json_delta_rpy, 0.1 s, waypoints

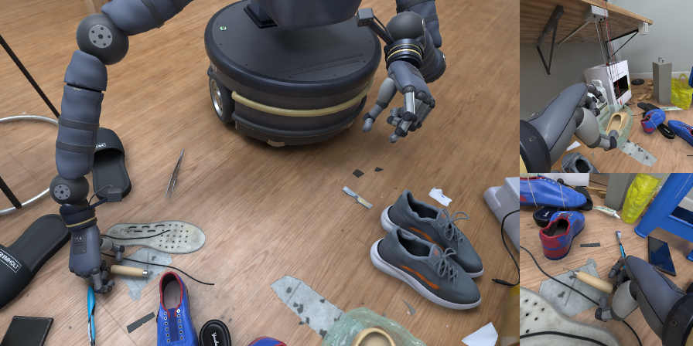R 430 -640 -1, 17 34 -93, 90 -44 0, 26, tips 16 18 106, 16 75 107, 6 43 75, -10 40 66, -22 39 60. L 538 -132 373, 34 -58 -74, -86 12 -50, 41, tips 15 -9 117, 15 -86 118, 6 -43 75, -10 -40 66, -22 -39 60. Camera 835 -517 765, -56 30 -77, 40 91 7

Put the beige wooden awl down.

{"right": {"position": {"x": -0.4, "y": -0.9, "z": 0.6}, "rotation": {"roll": -0.1, "pitch": 0.0, "yaw": 0.0}, "grip": 0.22, "thumb": {"thumb_x": 0.0, "thumb_y": 5.0, "thumb_z": 0.0}, "index": {"index_x": 0.0, "index_y": -5.0, "index_z": 0.0}, "middle": {"middle_x": 1.0, "middle_y": 0.0, "middle_z": -0.5}, "ring": {"ring_x": -0.1, "ring_y": 0.0, "ring_z": 0.1}, "little": {"little_x": 0.2, "little_y": 0.1, "little_z": 0.0}}, "left": {"position": {"x": -0.7, "y": -0.7, "z": -0.4}, "rotation": {"roll": -0.2, "pitch": 0.4, "yaw": 0.1}, "thumb": {"thumb_x": 0.4, "thumb_y": 0.1, "thumb_z": 0.0}, "middle": {"middle_x": 0.0, "middle_y": 0.0, "middle_z": 0.1}, "ring": {"ring_x": -0.1, "ring_y": -0.1, "ring_z": -0.3}, "little": {"little_x": 0.4, "little_y": 0.8, "little_z": 0.2}}}
